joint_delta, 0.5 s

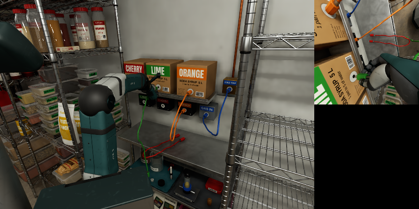R joints 31 0 100 25 164, 576 -315 1214, 93 -37 1, -7 -21 -98, 14, tips 16 33 124, 24 62 125, 5 61 125. Torso joints 526. Base. Camera -401 -65 1513, 90 -24 -37, -28 -96 -4

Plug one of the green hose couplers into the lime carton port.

R501518479504500486t503517494i498487495m500490495 B500500500
